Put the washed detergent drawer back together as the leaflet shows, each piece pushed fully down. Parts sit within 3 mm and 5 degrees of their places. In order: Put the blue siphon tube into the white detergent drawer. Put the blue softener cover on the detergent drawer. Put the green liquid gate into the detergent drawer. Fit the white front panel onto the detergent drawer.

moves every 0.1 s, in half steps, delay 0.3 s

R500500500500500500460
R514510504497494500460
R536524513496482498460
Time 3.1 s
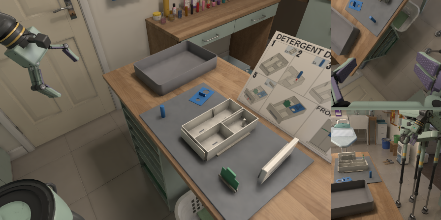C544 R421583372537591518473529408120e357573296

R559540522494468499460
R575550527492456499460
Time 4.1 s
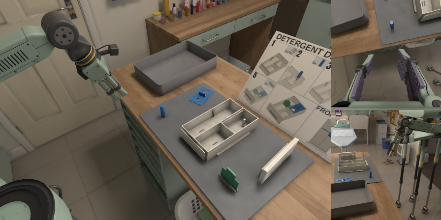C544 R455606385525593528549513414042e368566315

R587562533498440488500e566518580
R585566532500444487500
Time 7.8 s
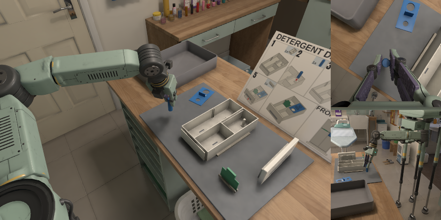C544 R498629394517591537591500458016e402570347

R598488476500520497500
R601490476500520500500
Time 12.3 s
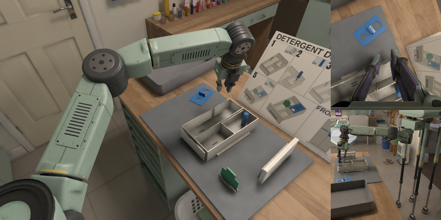C544 R542627407496594533595493531022e462572354

R468542543503458510500
R481534525503476508500
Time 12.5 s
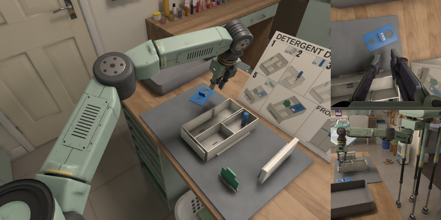C544 R537630415484594530583497556022e470577353

R493518511
hold
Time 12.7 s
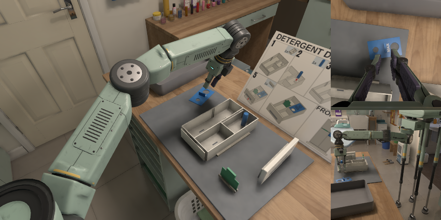C544 R532635421474593526570500572022e477581351

hold
hold
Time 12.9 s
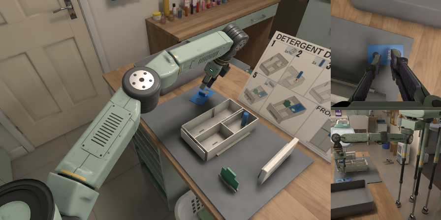C544 R530638423470592524564501576022e479583350

R498518501
R497534502
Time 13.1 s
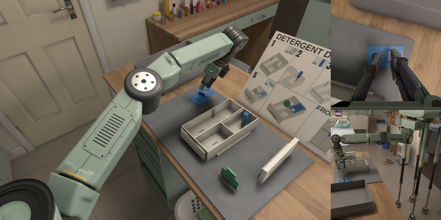C544 R530638423470592525565500576022e479583350

R495542504
R497536502
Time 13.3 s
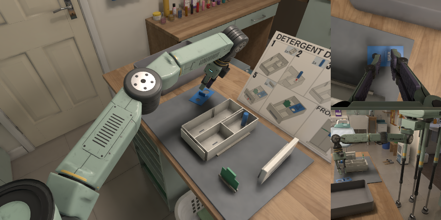C544 R530638423470592525565500576022e478584350

R497528502
R497522502
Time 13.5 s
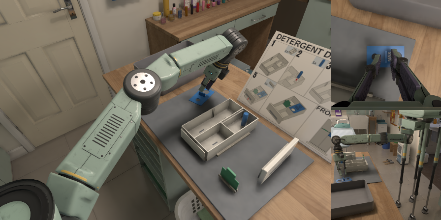C544 R530642423470592525565500576022e478586351

R497514502
hold
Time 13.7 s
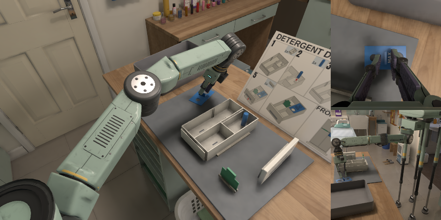C544 R529646424470592525565500576022e477587351

hold
R500500500500500500478
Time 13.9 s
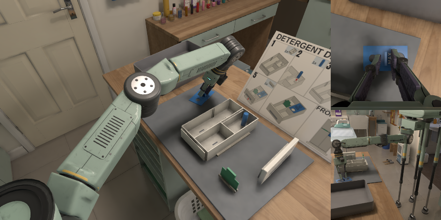C544 R529648424470592525565500576022e477588352

hold
hold
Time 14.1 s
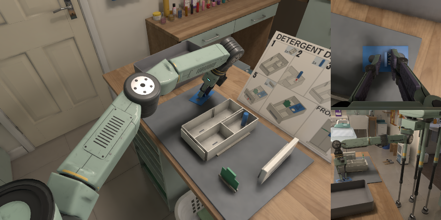C544 R529648424470592525565500576022e477588352

hold
hold
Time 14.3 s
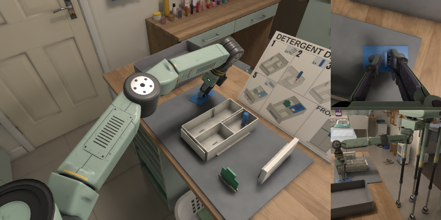C544 R529648424470592525565500576017e477588352

hold
hold
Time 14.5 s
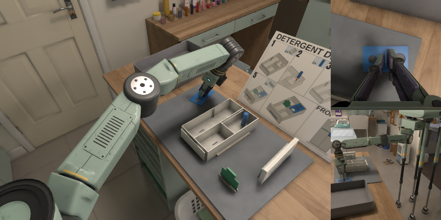C544 R529648424470592525565500576006e477588352

hold
hold
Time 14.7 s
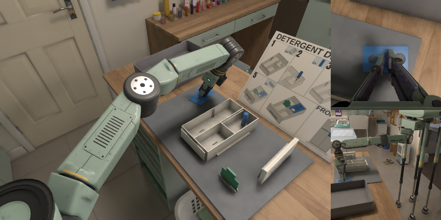C544 R529648424470592525565500576005e477588352

hold
R502478499500512500500
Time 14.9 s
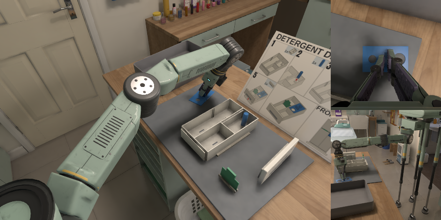C544 R529648424470592525565500576005e477588352

R503458498501526502500
R505446493501548502500
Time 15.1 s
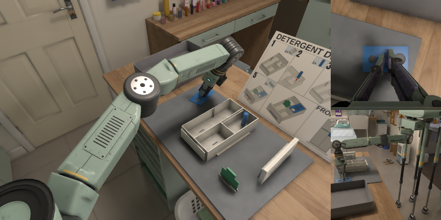C544 R529648424470592525565500576005e477588352

R507450487500564503500
R511458478498572501500
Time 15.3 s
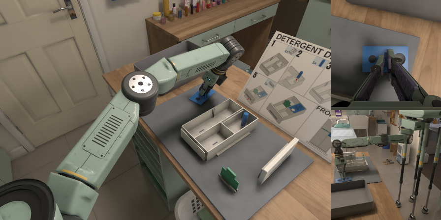C544 R529644424472592528571500570005e474584353

R516464472498574501500
R518472471501574502500
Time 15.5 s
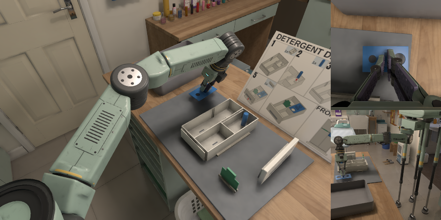C544 R530639422478591535586501551005e466579354

R518476468501576502500
R518480465500576500500
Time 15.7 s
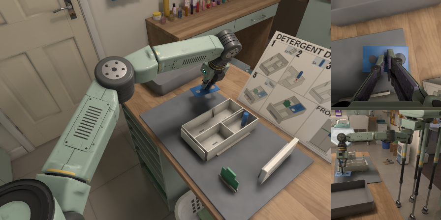C544 R532635419488591539596501527005e458575355

R519484467500574500500
R519486467500576500500
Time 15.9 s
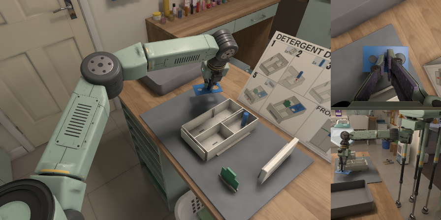C544 R534632416499591542600502499005e451572356

R518490465500574500500
R520492464500574500500
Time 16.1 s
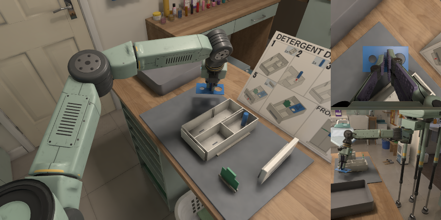C544 R536630412510591541596502471005e445571356

R520492464503574500500
R518492465502574499500
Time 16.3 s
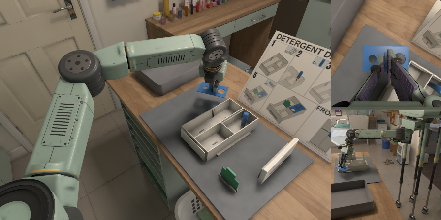C544 R538629409520591537585503447005e440572357

R517494464502574499500
R517494464502576499500
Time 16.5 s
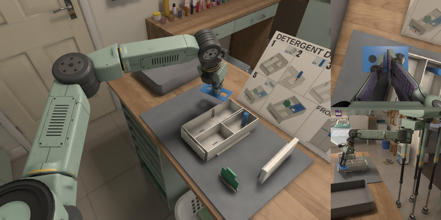C544 R540628405530590531567504426005e436574357

R519496462502576499500
R520496461500574500500
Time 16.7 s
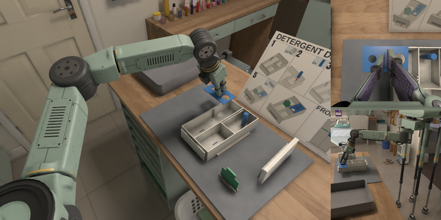C544 R542627401537590522544504410005e433578358

R519496459502574499500
R518496458502576499500
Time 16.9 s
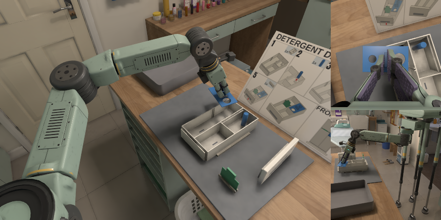C544 R544627397543590512518504402005e433581359

R519498457500578497500
R521498455500576497500
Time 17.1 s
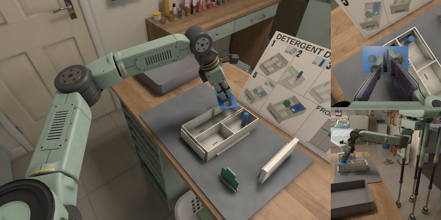C544 R546626393544590500491505400005e435585359

R521500453500576497500
R521502450500576500500
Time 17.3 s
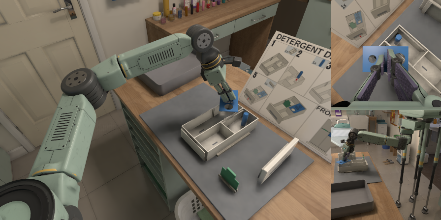C544 R548626388544589488464505407005e439588360

R521504450500568500500
R519512459500544500500
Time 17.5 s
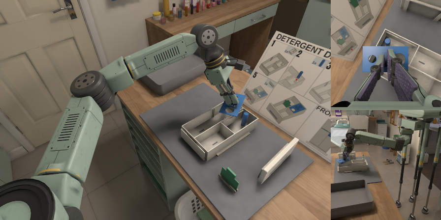C544 R550626383540589476440506421005e445590360

R513518474
R504514489
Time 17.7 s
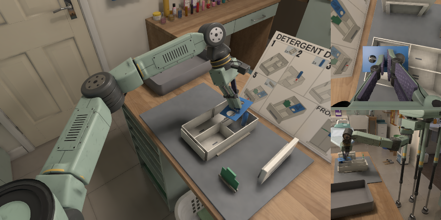C544 R552626378533589467422506438005e453591359

hold
hold
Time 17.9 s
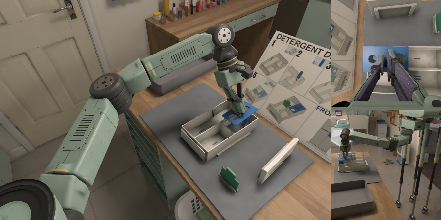C544 R554628375530589465417506444005e455592359

hold
R500512500502502499500
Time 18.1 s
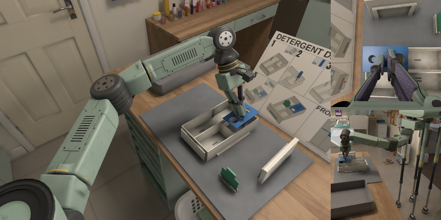C544 R554629374530589465417506444005e455592359

R500524500
R501528502
R498520501
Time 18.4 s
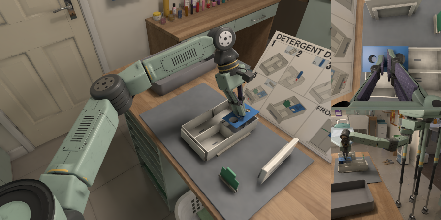C544 R554629374530589465417506445005e454592359

R496512501
R493506501
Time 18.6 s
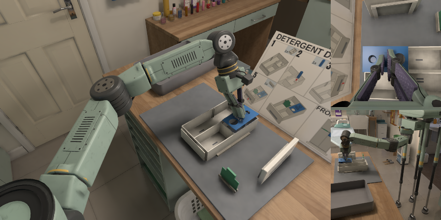C544 R554632374530589465417507445005e454594359

R497506500501500504500
R500510500502500509500
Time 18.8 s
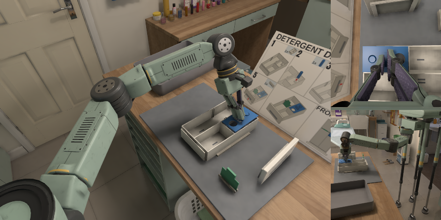C544 R553634374530589465417507445005e454595359

R504514499503500513500
R506516498506500513500
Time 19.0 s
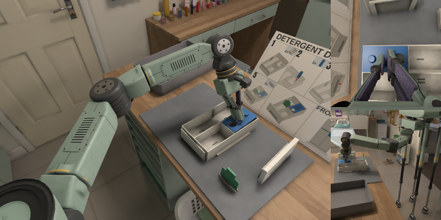C544 R553634374529589465417506445005e454595359

R506510498
R503506500502500503500
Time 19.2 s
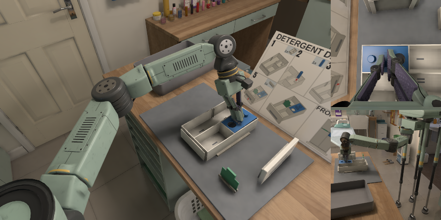C544 R553636374525591466417502445005e456594359

hold
hold
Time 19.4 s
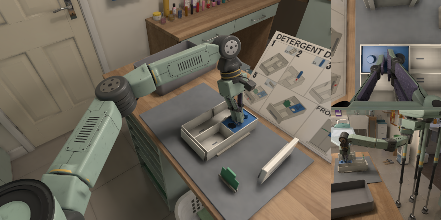C544 R554637374522592468416500445005e458593358

R500504500500500500510
R500504500500500500509
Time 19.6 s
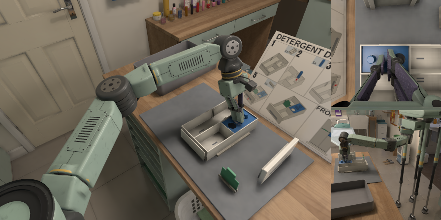C544 R554637374522592467416500445005e458593358

hold
hold
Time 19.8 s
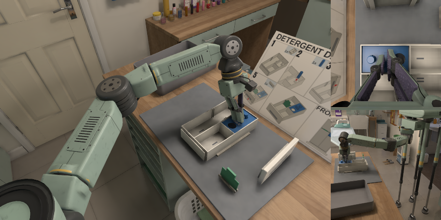C544 R554637374522592467416500445006e458593358

R500500500
R500478500
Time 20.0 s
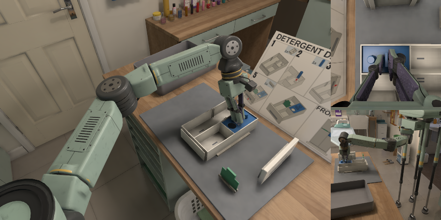C544 R554637374522592467416500445014e458593358

R498456494500500500509
R489444470
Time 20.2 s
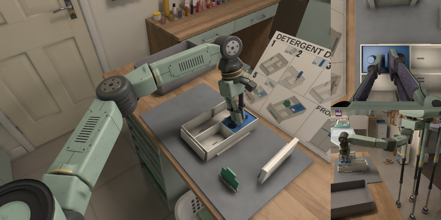C544 R554637374522592467416500445014e458593358

R478450441498500501500
R469464420498500504500
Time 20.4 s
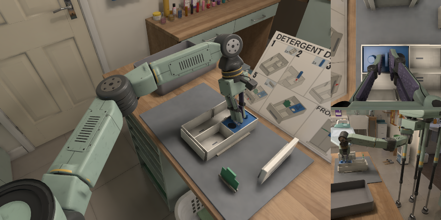C544 R554632374522592467416500445015e459591358

R465478408498498504500
R464490406497498502500
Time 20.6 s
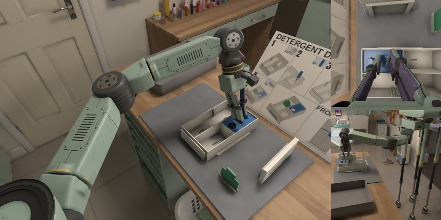C544 R552627368522592467416500445024e455588359

R463494405495500504500
R464496406495500504500
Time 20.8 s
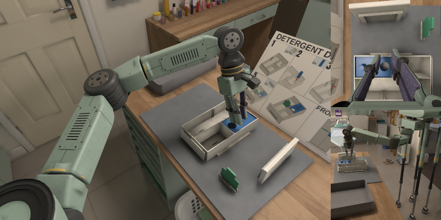C544 R548625359520592468417499444024e449587359

R464498403495500504500
R465502408497500502500
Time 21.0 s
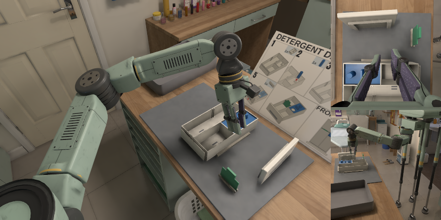C544 R544624349520592467417498444024e444587360

R469506412498500504500
R477516436
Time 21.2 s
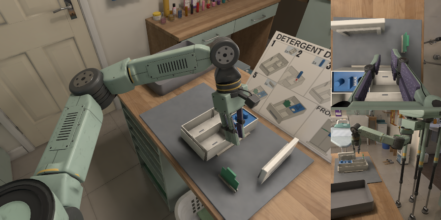C544 R540624339519592466417496444024e441587360

R488526459497500502500
R495520484
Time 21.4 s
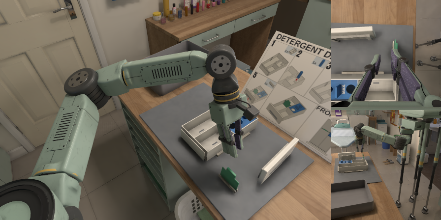C544 R537624329518592466418495444024e438586360

R499508496
hold
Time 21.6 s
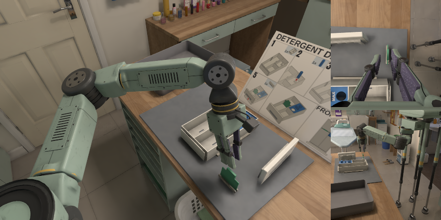C544 R535627325517592466418494444024e437587360

hold
R500518497500502500500
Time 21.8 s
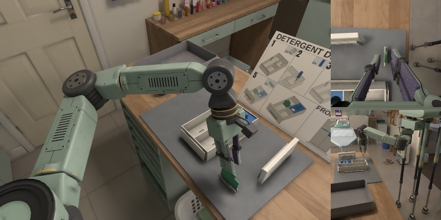C544 R535628324517592465418494444024e437588360

R502534496
R502540493500502497500
R503534495500502497500
